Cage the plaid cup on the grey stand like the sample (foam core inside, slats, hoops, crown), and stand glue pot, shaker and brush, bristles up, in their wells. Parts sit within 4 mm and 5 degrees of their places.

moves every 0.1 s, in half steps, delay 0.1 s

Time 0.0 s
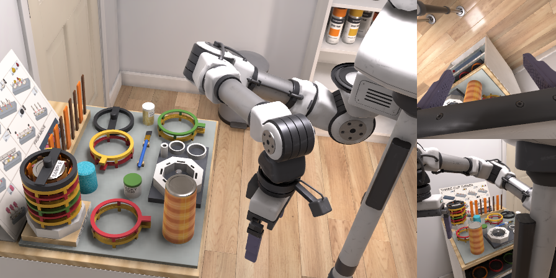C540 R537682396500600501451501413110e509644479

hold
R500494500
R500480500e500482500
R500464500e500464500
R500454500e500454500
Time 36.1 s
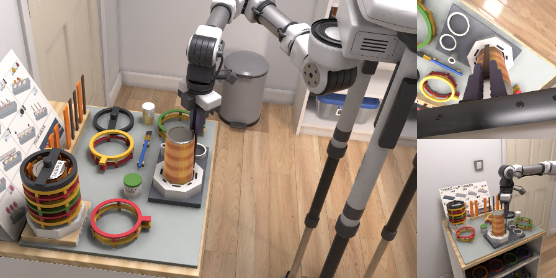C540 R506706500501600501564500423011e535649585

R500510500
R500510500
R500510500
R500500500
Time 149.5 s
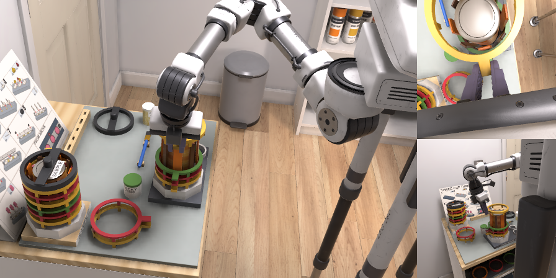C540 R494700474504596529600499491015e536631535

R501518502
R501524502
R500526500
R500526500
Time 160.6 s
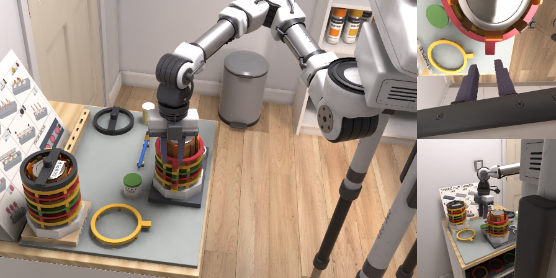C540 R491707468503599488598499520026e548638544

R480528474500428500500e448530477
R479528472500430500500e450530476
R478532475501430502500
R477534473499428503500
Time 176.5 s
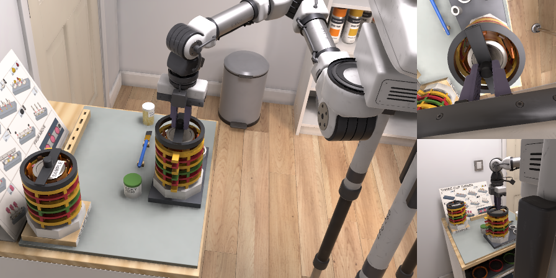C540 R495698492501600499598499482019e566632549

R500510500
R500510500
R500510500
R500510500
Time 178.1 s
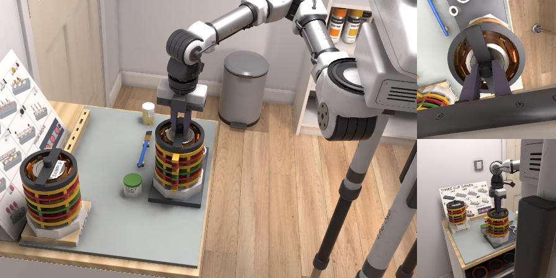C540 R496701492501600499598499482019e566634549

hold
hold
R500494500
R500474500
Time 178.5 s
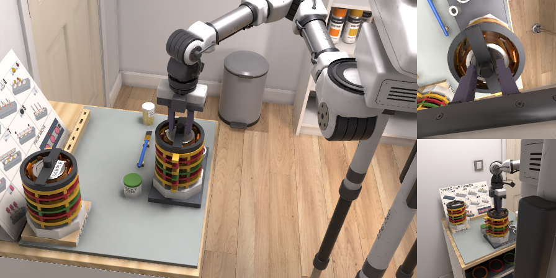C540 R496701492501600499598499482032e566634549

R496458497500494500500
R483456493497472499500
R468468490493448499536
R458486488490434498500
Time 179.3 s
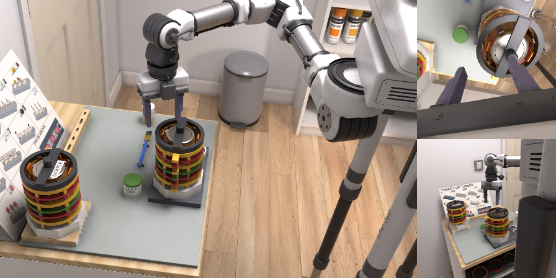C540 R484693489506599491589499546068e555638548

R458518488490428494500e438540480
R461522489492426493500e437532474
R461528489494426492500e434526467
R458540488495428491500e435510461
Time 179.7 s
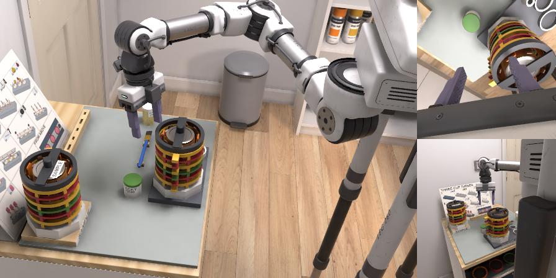C540 R475697486517598491552499585068e542646543

R461554490498434492500e442506462
R472574494500452496500e460520473
R483590497499470498500
R493592499
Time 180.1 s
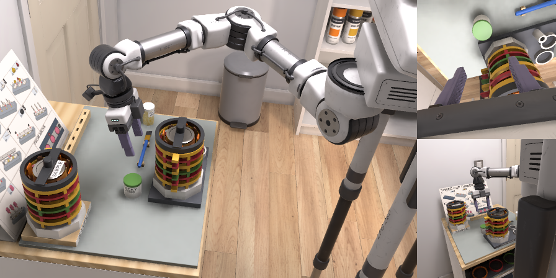C540 R468711484525597498513499599068e530650536

R498584501
R500570500
R500552500500500500500
R500526500
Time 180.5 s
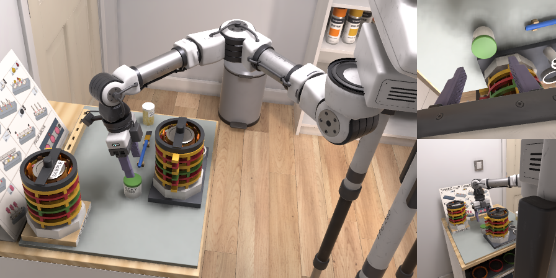C540 R468728484525597498510499600068e528659535

hold
hold
hold
R500502500
R500516500
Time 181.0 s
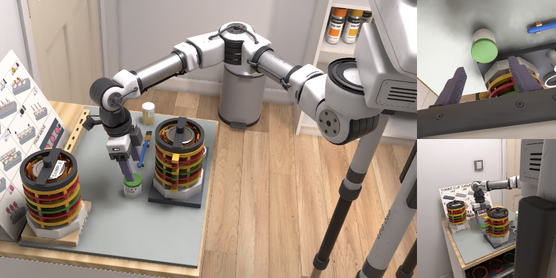C540 R468730484525597498509499600068e528660535

R500532500
R499542498
R499544498
R500540500
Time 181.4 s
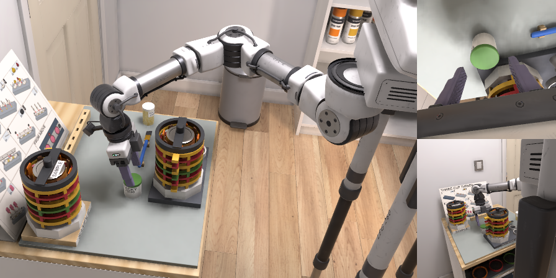C540 R468734484525597498509499600068e528663535

R500534500500500500460
R502520499500500500460
R500508500500500500460
hold
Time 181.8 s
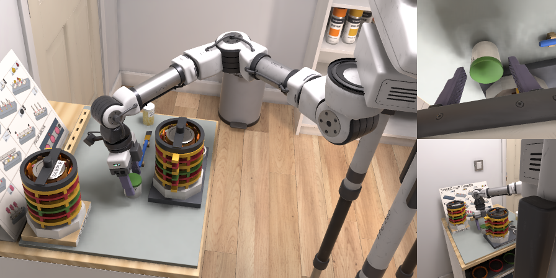C540 R468742484526597498509499600068e527666534

R500500500
R500500500500500500460
R500500500500500500490
R500500500500500500490
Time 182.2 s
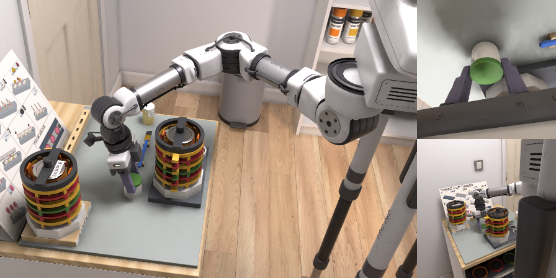C540 R468743484526597498509499600046e527667534

R500496500500500500490
R501476502
R502454508500504500500
R509444527500518500500
R516444548500534500500
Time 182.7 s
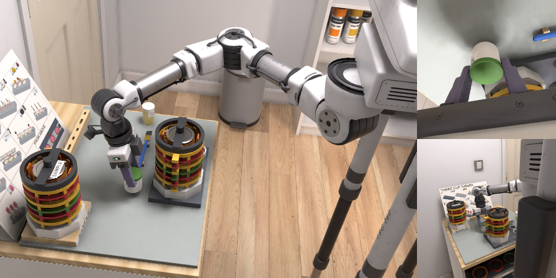C540 R468736485525597498512499599046e528664535

R522454574500550500500
R526466590500560500500e576492549
R528476598500566500500
R529484597499566498500
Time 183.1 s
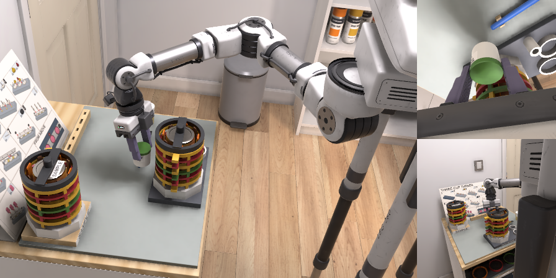C540 R472728499523597490543499590046e541660544

R537486589499568498500
R547486579500570500500
R564486555500572500500
R581486531500572500500
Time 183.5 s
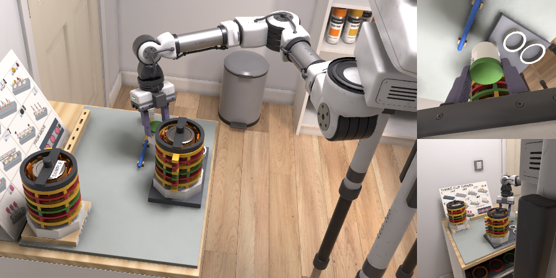C540 R482724520513597479585499552046e559658552

R594490508500570500500
R597498496499566498500
R581514492499552498500
R558530495499538498500
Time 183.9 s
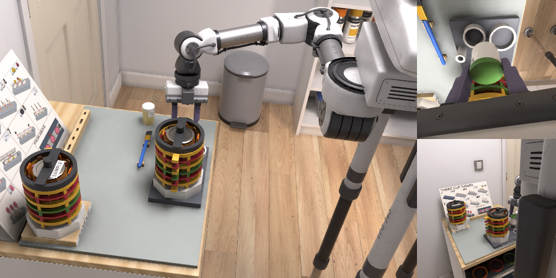C540 R501723521502597475600500505046e586655555

R532540497499522498500
R515538499
R504524500500502500500
hold
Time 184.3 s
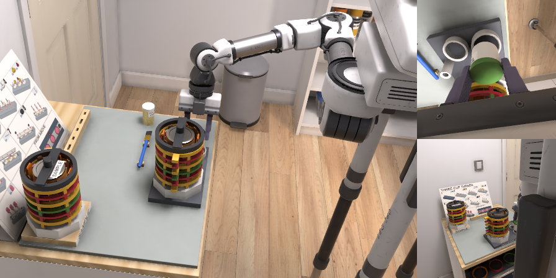C540 R508731520499597475600499491046e596657555

hold
hold
R502502499
R504504498
R504506500
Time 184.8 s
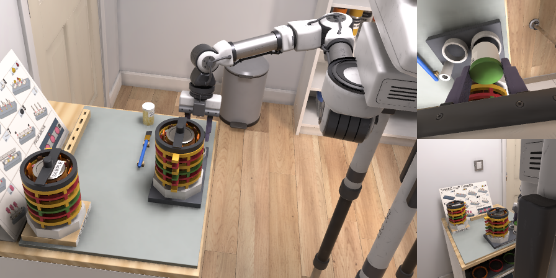C540 R508731520498597475600499491046e596658555

R503506501
R503506501
R500508500
R500510500
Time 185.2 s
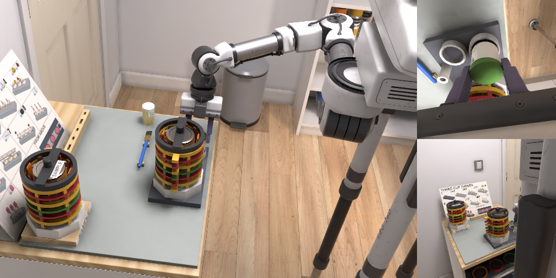C540 R509733520498597475600499491046e597658555

R500510500
R500510500
R500510500
R500510500
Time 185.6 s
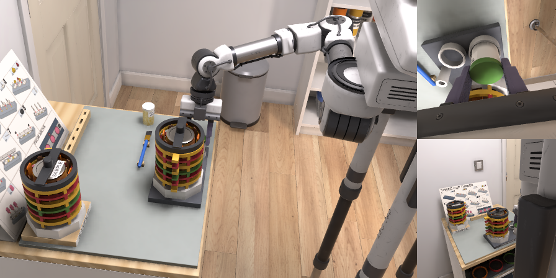C540 R509735520498597475600499491046e597659555

R500510500e497514499
R500510500
R500510500
R500510500
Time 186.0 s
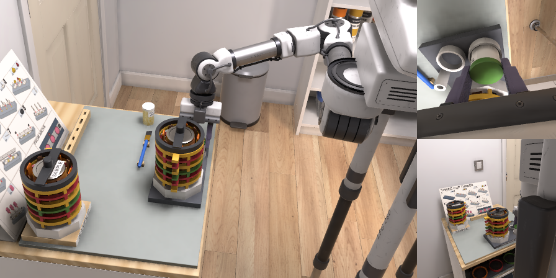C540 R509737520498597475600499491046e596662555

R500500500
hold
hold
hold
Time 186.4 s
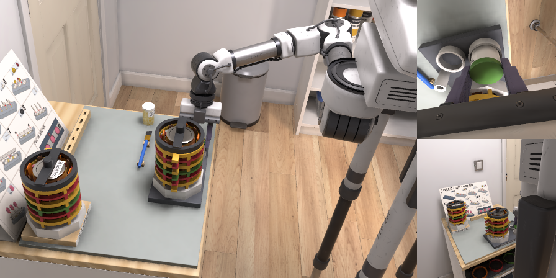C540 R509737520498597475600499491046e596662555

hold
hold
R500500500500500500514
hold
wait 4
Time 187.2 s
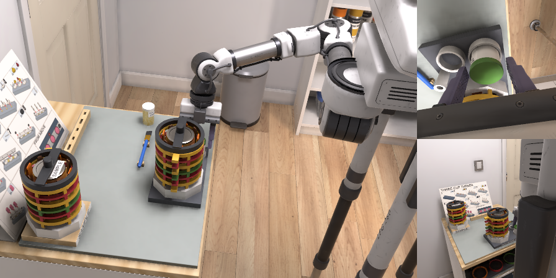C540 R509737520498597475600499491060e596662555

R500498500
R500478500
R498456501
R488444513502496499500
R473446527502490499497
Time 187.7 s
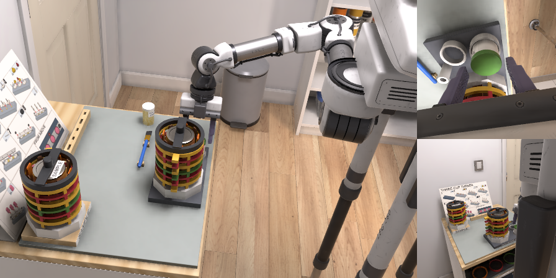C540 R508731521498597475600499491060e597659555

R453456549503480501500
R436470569504474500500
R426480578506472499500
R425488581507470501500
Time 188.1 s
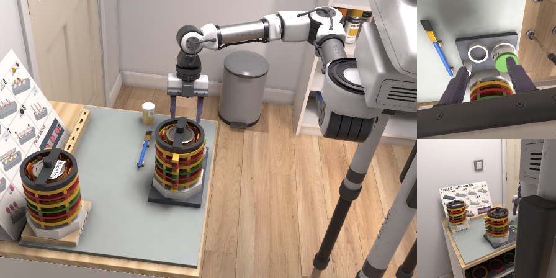C540 R497723532503597477600499506057e588655555

R423492582508470503500
R423494582508470503500
R424500579508470503500
R427510578506472504500
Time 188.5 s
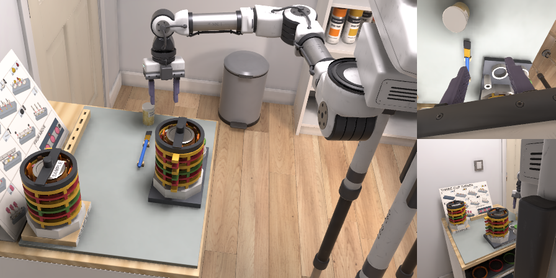C540 R483721548506598482597499525057e570654554

R445522559505478502500
R465534538504486500500
R485526519
hold
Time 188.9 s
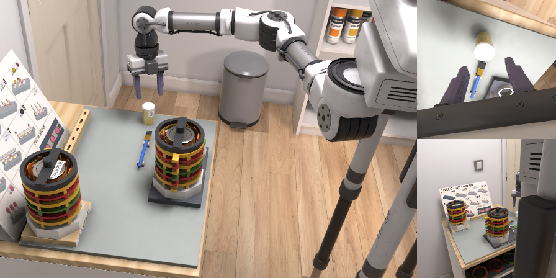C540 R471726560508599486591498541057e555657550

R500502500501500502500
R500502500
hold
R500514500
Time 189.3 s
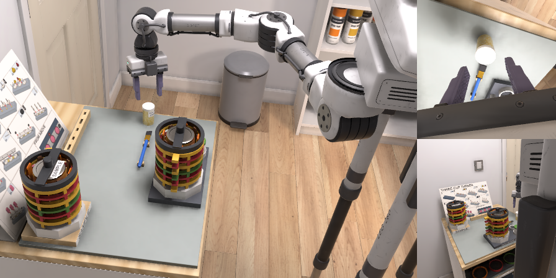C540 R471726561507599486591499542057e555658550

R499528498
R499538498
R500542500
R500538500
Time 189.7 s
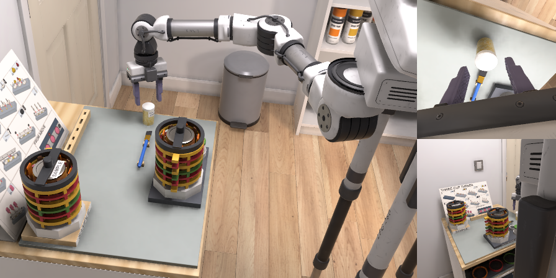C540 R471731560507599487591499542057e555660550

R501534497
R501522497
R500508500
hold
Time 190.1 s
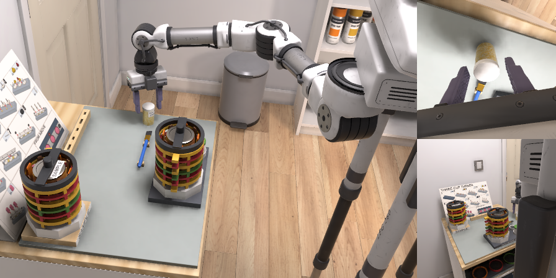C540 R471738560507599487591499542057e554664550

R500498500500500500460
R500500500500500500460
R500500500500500500460
hold
R500500500500500500460
R500500500500500500462
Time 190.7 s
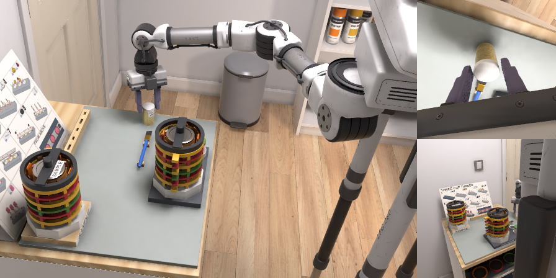C540 R471738560507599487591499542038e554664550

R500498500
R501480497
R507460492
R521450471
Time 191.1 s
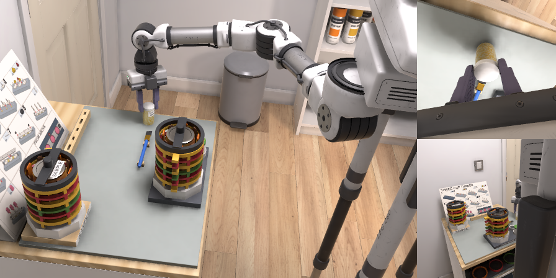C540 R471737560507599486591499542037e554663550

R535452446e550476515
R548460426e557478516
R556468415e561480514
R558476412
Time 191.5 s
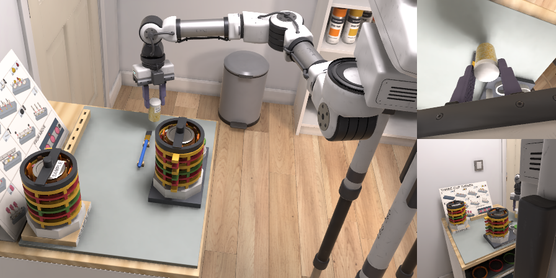C540 R477727550507599487591499541037e564658553

R558482412
R554492416
R549502425
R534516449
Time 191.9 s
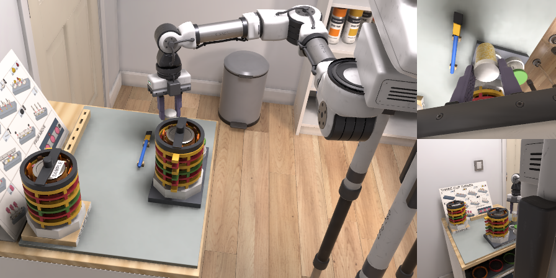C540 R489723532507599487591499541037e574654555

R519526470
R506520486
hold
hold
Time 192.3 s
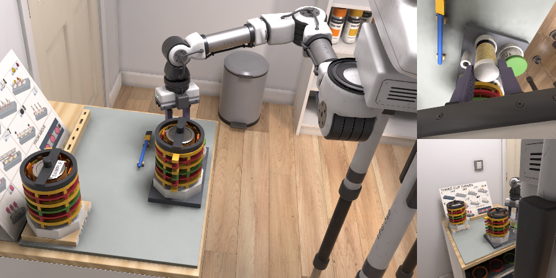C540 R494727524507599486591499541037e577655555

R501500502
R501502502
R501504502
R500506500
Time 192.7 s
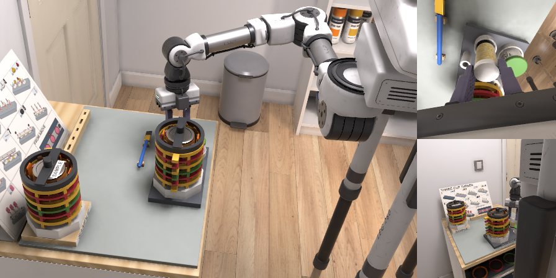C540 R494727524507599486591499541037e577655555

R500506500
R502508499
R502508499
R500510500
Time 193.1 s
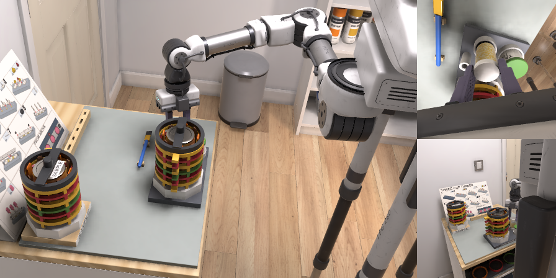C540 R495729524507599486591499541037e577656555

R500510500
R500510500
R500510500
R500510500
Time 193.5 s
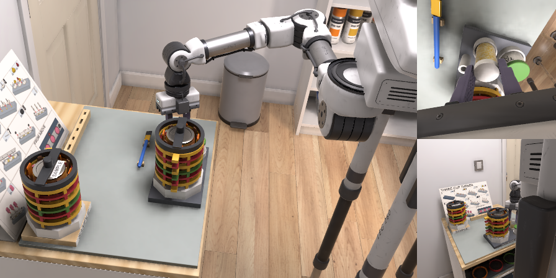C540 R495731524507599486591499541037e577657555

R500510500
R500512500
R500512500
R500510500
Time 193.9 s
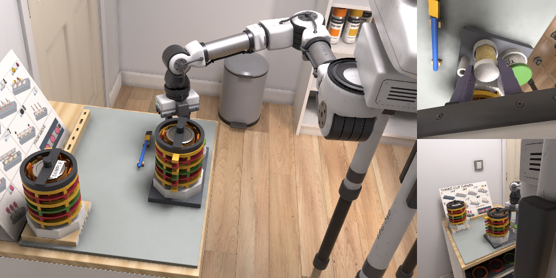C540 R495733524507599486591499542037e577658555

R500500500
hold
hold
hold
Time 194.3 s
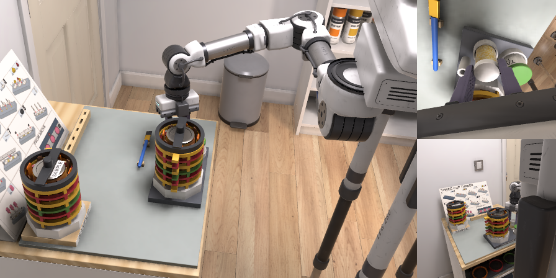C540 R495733524507599486591499541037e577658555

hold
hold
R500500500500500500513
hold
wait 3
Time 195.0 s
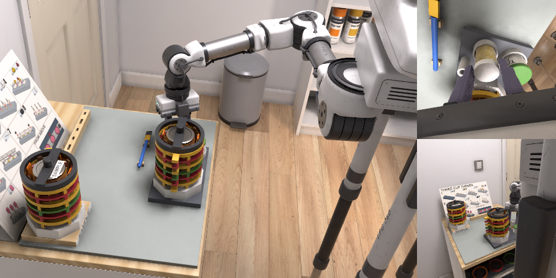C540 R495733524507599486591499541047e577658555

hold
R500488500
R500466500502498499500
R496454509505484502500
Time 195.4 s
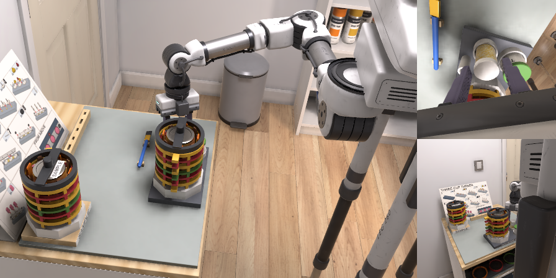C540 R495731524507599486591499542050e577658555

R489458517513460509500
R482474527518442513476
R479488529520432517500
R477498530519430520500
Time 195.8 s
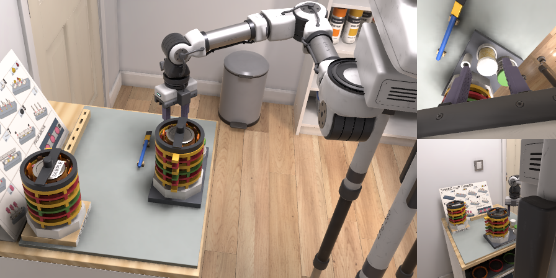C540 R492724528503600498573500568050e577652555

R476502528516432523500
R475504526512432523500
R474506524508430525500
R474506520505430527500
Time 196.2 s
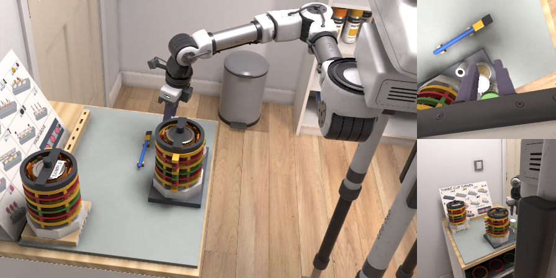C540 R487724534485599505530500595026e581652555

R475506517503430528500
R473506514499432530500
R472506507496432527500
R474504502493430526500
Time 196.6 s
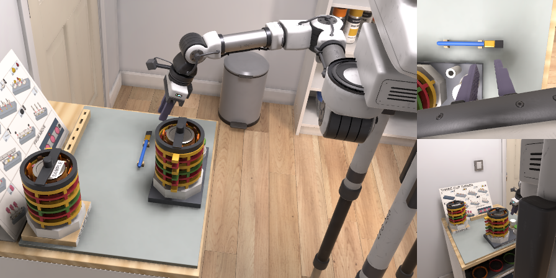C540 R481726537466594492480501598026e590660555

R473504496490430525500
R474504489488430524500
R475504481484430522500
R477504476480430519500
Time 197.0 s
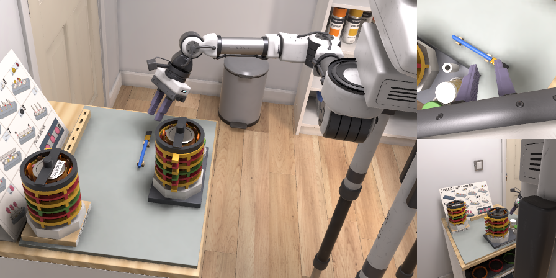C540 R475727535461585465434501575026e590673555

R480504474479430515500
R484506472478430514500
R489512470477430512500
R494524471479442508500
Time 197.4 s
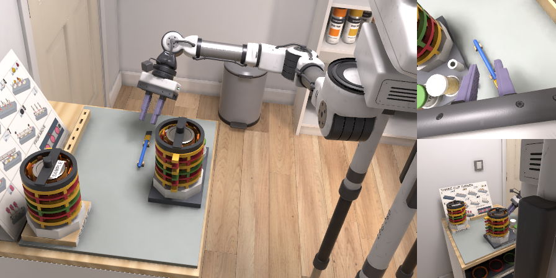C540 R472728531475575438408502539026e576683552

R497538481486462503500
R500536491494482501500
R501520497498494501500
hold
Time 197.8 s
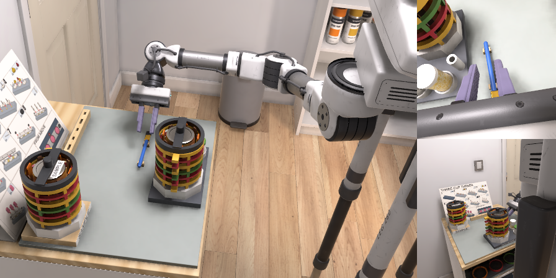C540 R471734526494566425400501510026e563688548

hold
hold
R499516489
R495534478
R494546471
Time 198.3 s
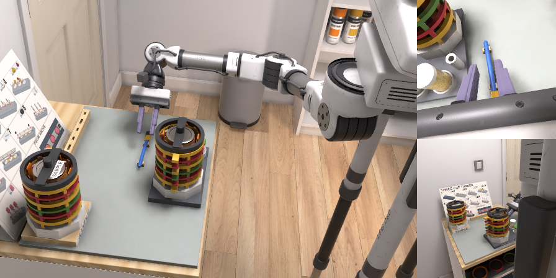C540 R471736525494566425400501509026e563689548

R495548473
R497546481
R498538492500500500474
R501524497
